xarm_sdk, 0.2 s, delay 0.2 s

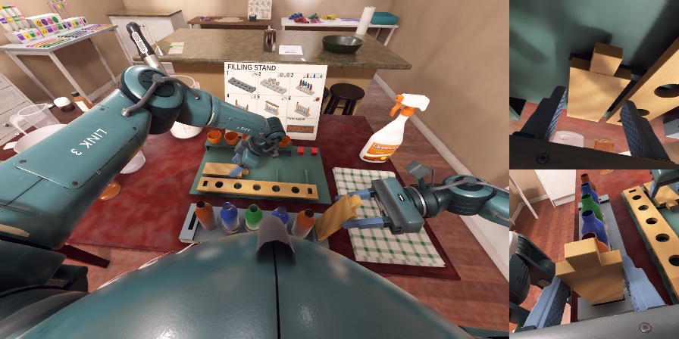R 305 -186 150, -4 91 -40, 100 2 -6, 55. L 506 116 50, -1 61 -79, -100 0 0, 60. Base. Head 5 50. Camera 106 7 515, 64 6 -76, 9 -100 0
right.set_servo_cartesian([305.4, -186.1, 150.0, -171.3, -65.9, 83.0])
right.set_gripper_position(426)
left.set_servo_cartesian([506.1, 116.3, 50.4, 179.7, 37.4, -90.0])
left.set_gripper_position(466)
base.move(0.0, 0.0, 0.0)
head.move(5.0, 49.7)

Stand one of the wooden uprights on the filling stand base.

right.set_servo_cartesian([306.6, -183.1, 150.4, -173.5, -63.0, 85.1])
right.set_gripper_position(366)
base.move(0.0, 0.1, 0.0)
